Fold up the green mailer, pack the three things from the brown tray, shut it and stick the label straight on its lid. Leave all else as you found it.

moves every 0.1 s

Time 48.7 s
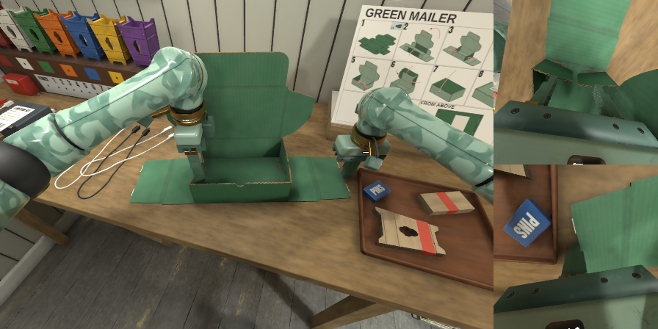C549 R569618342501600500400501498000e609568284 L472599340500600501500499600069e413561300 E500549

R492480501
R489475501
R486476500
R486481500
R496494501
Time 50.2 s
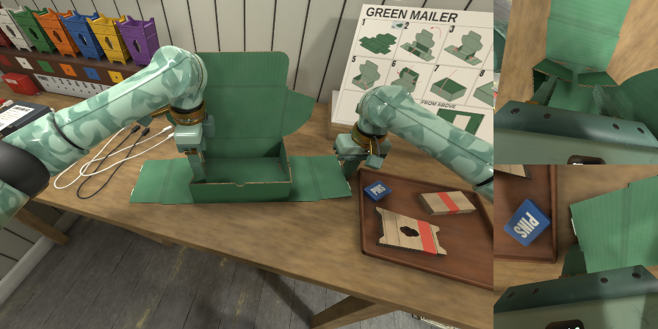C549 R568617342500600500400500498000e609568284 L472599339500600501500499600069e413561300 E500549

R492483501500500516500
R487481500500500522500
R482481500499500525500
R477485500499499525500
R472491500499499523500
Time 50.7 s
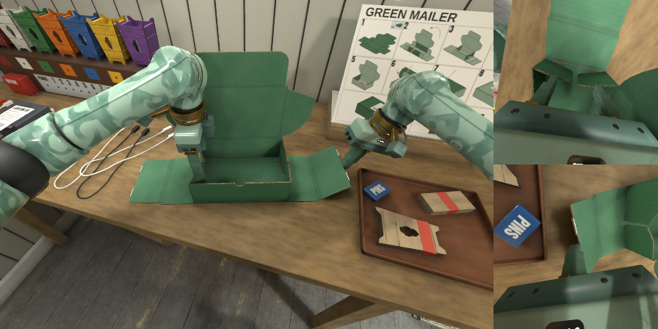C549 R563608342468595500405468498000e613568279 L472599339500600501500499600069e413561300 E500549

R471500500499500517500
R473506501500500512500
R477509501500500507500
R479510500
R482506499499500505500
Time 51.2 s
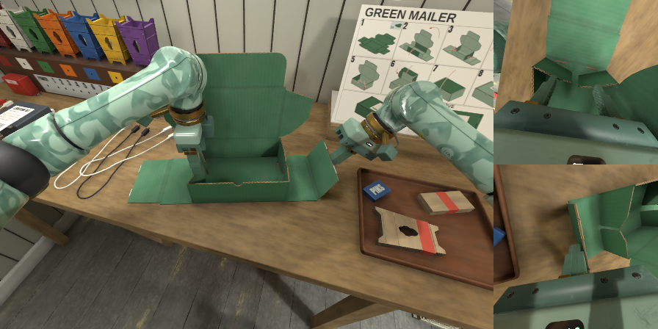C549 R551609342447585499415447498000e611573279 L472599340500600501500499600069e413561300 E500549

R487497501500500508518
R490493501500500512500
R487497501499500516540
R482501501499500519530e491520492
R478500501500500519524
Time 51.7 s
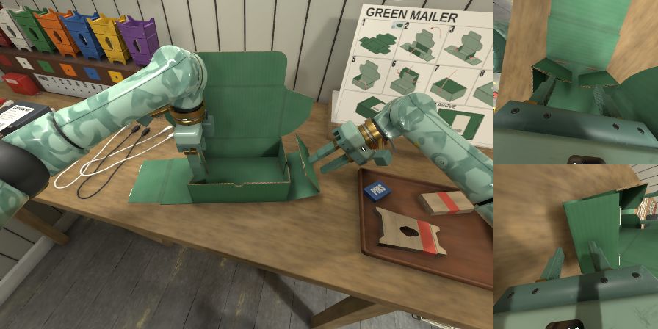C549 R544608342429571498430429499047e609579276 L472599339500600501500499600071e413561300 E500549

R478494500500500509500
R479487500500500498492
R480483500500500490500
R479484500500500486490
R476488501500500483500
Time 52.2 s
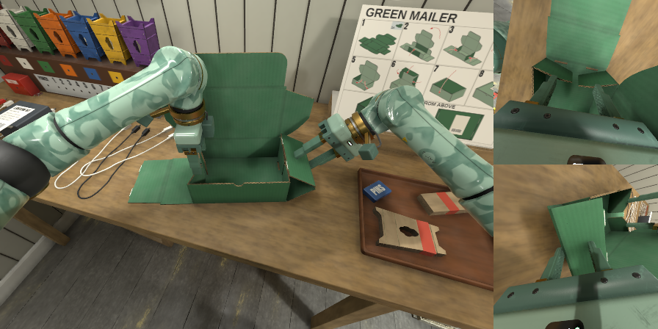C549 R534602341432573499427432499046e606577281 L472599339500600501500499600069e413561300 E500549

R476492501500500483500
R484496501500500489500
hold
hold
hold
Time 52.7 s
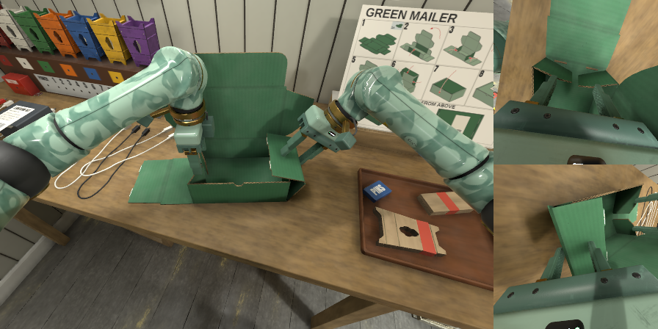C549 R528599341444583499417444499046e602572288 L472599340500600501500499600069e414561300 E500549

R487500502503499495497
R477500502507499489497
R479506503511501481500
R489514504515503476500
R496519504518504476500
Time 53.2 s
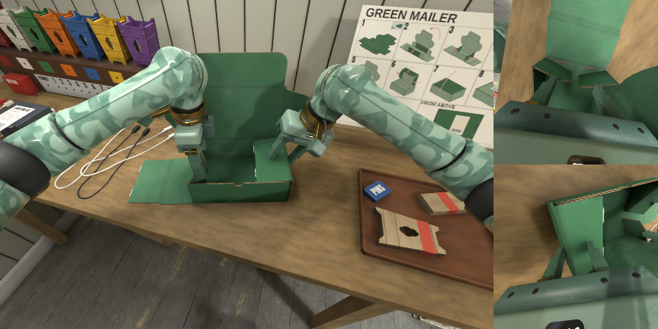C549 R521601342466593513406467493043e595568294 L472599340500600500500500600070e414561300 E500549

R499520504519505479500e487505504
R502519504518505483500e489510501
R505519504517505486500
R511517504513504490500
R514514503509503494500
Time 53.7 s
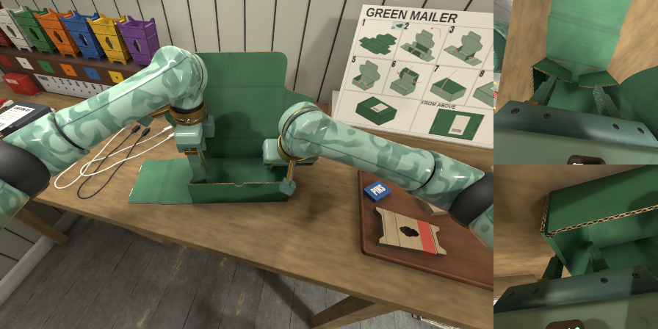C549 R523610343495590544400497496043e591572294 L472599339500600500500500600070e414561300 E500549

R511509502
R504504501501500499466
hold
hold
hold
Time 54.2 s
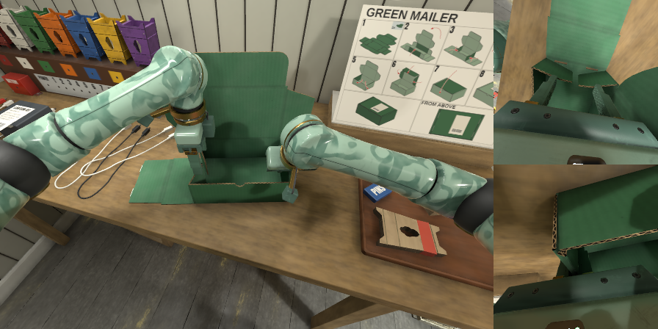C549 R525612343498588547400500497010e593574292 L472599339500600500500500600069e414561300 E500549

R502501502
R502503502
R503506502
R503510502
R504514502
R504516502
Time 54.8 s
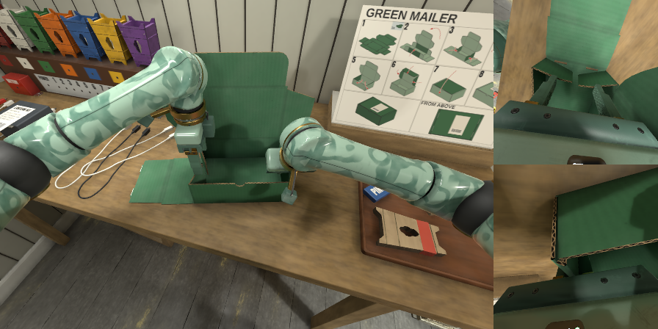C549 R525614344498588547400500497010e593575292 L473599340500600501500499600069e414561300 E500549

R504518502
R504517502
hold
hold
R504515503
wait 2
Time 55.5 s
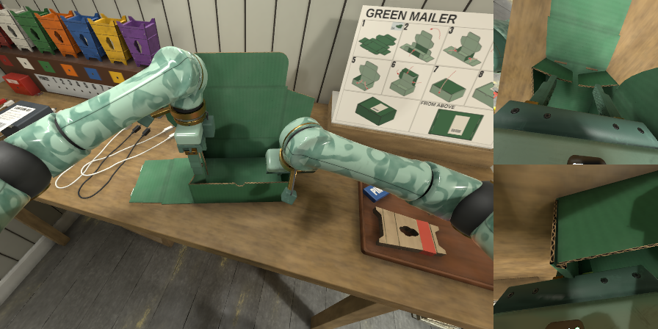C549 R525615344499589545400500497010e592575292 L472599340501600501500499600069e414561300 E500549

R504516503
R504517503
R504518503
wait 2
R502509504
R501500504503500500510
R501495504
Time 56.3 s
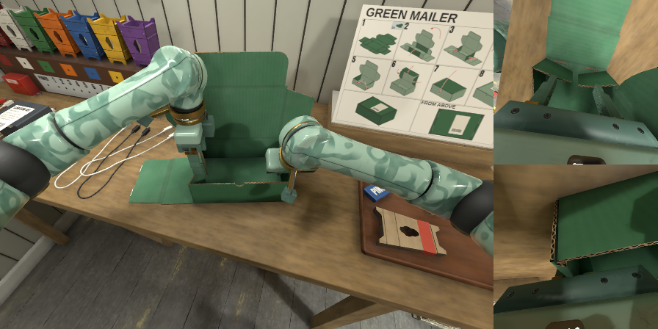C549 R525614343499589545400500497020e592574292 L472599339500600500500500600069e414561300 E500549

R500492504
R500494503
hold
R500499501
hold
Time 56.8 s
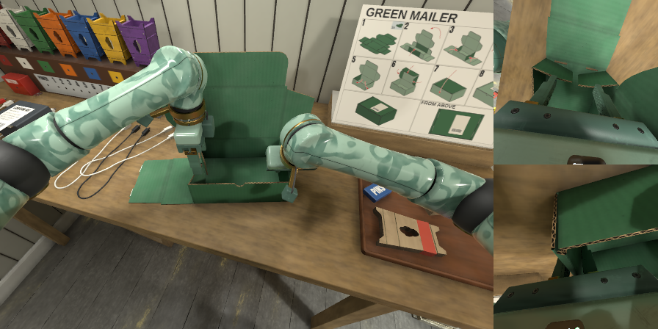C549 R525612344499588547400500497020e592574292 L472599339500600500500500600069e414561300 E500549

hold
hold
R500502501500500500489
hold
hold
R501502501
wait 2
R501506501
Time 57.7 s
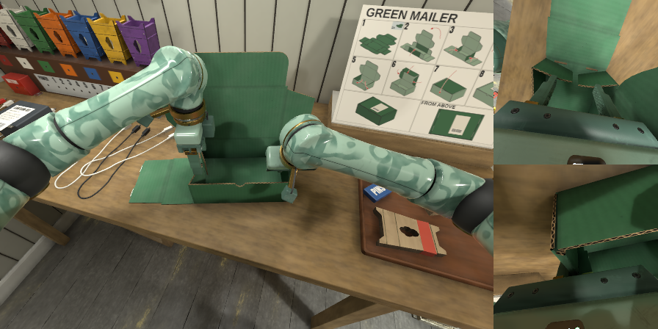C549 R525612344499588547400500498009e592574292 L472599339500600500500500600069e414561300 E500549

R501510501
R501514501
R502516501
R502518501
R502521502
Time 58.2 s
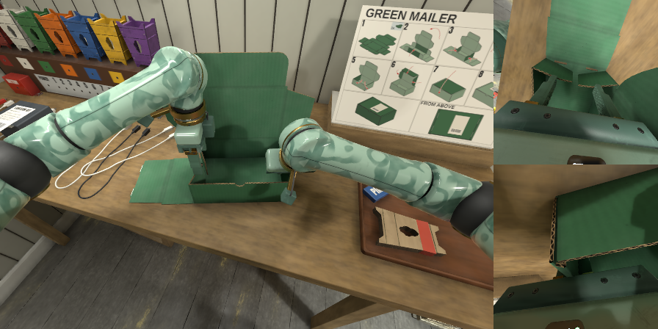C549 R525614344499588547400500498010e592575292 L472599340500600501500499600069e414561300 E500549

R502520502
hold
hold
hold
R501509503 L500510501
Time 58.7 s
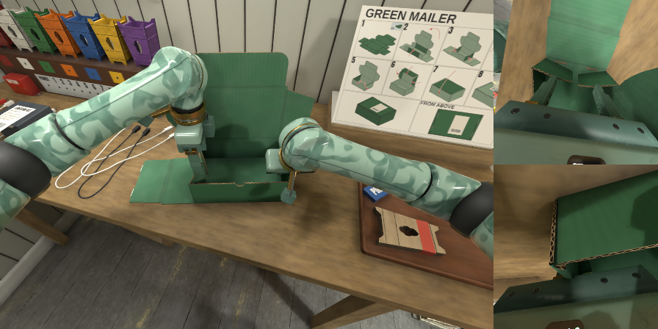C548 R525615344499589546400500498009e592575292 L472599340500600501500499600069e414562300 E500549

R501501503502499500505 L500507501
R500496503 L500505501
R500493503 L500503501
R500494502
hold
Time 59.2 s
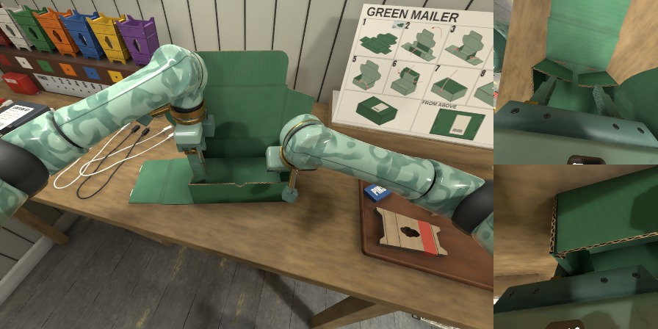C549 R525612343499589546400500497015e592574292 L472599339500600500500500600070e414560299 E500549

hold
hold
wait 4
R501501499
hold
hold
